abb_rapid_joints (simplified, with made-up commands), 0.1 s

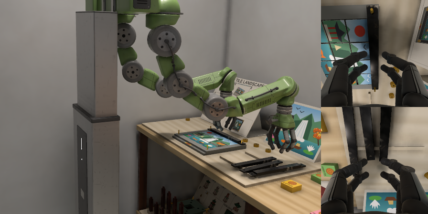R joints 18 21 25 66 123 144 14, 560 -356 87, 0 0 -100, -2 100 0, 29, tips 18 -23 146, 18 22 146, -18 22 146, -18 -22 146. L joints -21 15 38 54 130 135 -32, 553 16 78, 0 0 -100, 100 -5 0, 33, tips 18 24 147, 18 -25 147, -18 -25 147, -18 24 147. Torso joints 709. Base. Camera -560 -1414 581, 45 86 -22, 89 -46 3
T_ROB_R: MoveAbsJ [18.4,20.7,24.6,65.6,123.5,143.6,13.7], v10, fine, tool0;
T_ROB_R: g_MoveTo 29.0;
T_ROB_R: Set_thumb [18.4,-23.1,146.2];
T_ROB_R: Set_index [18.4,21.9,146.2];
T_ROB_R: Set_middle [-18.4,22.2,146.1];
T_ROB_R: Set_ring [-18.4,-22.0,146.2];
T_ROB_L: MoveAbsJ [-21.0,15.1,37.5,53.8,130.0,134.6,-32.2], v10, fine, tool0;
T_ROB_L: g_MoveTo 32.5;
T_ROB_L: Set_thumb [18.1,24.0,146.8];
T_ROB_L: Set_index [18.4,-24.5,146.6];
T_ROB_L: Set_middle [-18.4,-24.6,146.7];
T_ROB_L: Set_ring [-18.4,23.8,146.8];
Set_torso [708.7];
Set_base [0.0,0.0,0.0];

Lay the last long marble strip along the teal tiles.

T_ROB_R: MoveAbsJ [23.6,18.8,26.7,66.1,121.7,145.2,9.6], v300, fine, tool0;
T_ROB_R: g_MoveTo 29.9;
T_ROB_R: Set_thumb [18.4,-23.4,146.2];
T_ROB_R: Set_index [18.4,22.7,146.3];
T_ROB_R: Set_middle [-18.4,22.8,146.1];
T_ROB_R: Set_ring [-18.4,-22.9,146.3];
T_ROB_L: MoveAbsJ [-15.3,10.3,43.9,53.9,127.5,138.2,-46.8], v300, fine, tool0;
T_ROB_L: Set_thumb [18.1,23.9,146.7];
T_ROB_L: Set_index [18.4,-24.3,146.7];
T_ROB_L: Set_middle [-18.4,-24.7,146.3];
T_ROB_L: Set_ring [-18.4,24.6,146.8];
Set_base [0.0,-0.1,0.0];
